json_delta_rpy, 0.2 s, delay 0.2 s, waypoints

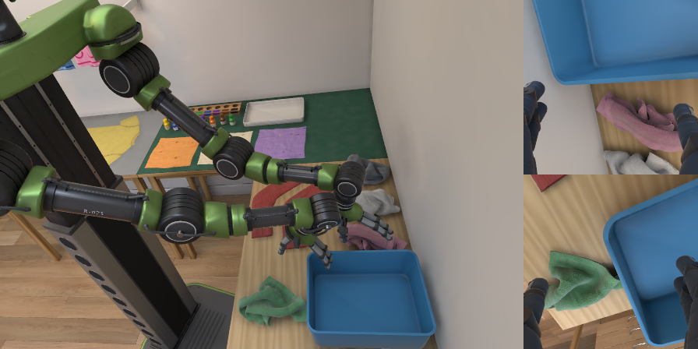R 573 101 176, 0 0 -100, 100 0 0, 126, tips 0 -75 146, 12 74 147, -12 74 147. L 727 222 172, 48 0 -88, -88 0 -48, 126, tips 0 75 145, 12 -74 147, -12 -74 147. Base. Camera 823 -449 1062, -39 64 -66, 91 37 -17

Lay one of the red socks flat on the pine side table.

{"right": {"position": {"x": -0.3, "y": -3.6, "z": -0.2}}, "left": {"position": {"x": 0.3, "y": -3.1, "z": 0.3}}, "base": {"forward": -5.1, "left": 36.8, "turn_left": 2.9}}
